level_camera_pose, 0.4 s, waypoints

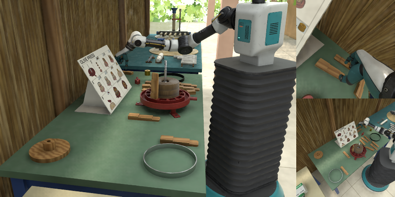R -180 467 1787, 0 100 0, -99 0 12, 26, tips 15 18 125, 15 75 125, 6 44 74, -10 40 66, -21 39 59. Base. Camera 560, 0 36 93, 100 0 0
R455617697500600500401500512026t500500500i500500500m500500500r500500500l500500500 B500500500

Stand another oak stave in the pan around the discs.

R456636700500600500401500513026r500500501l500501499
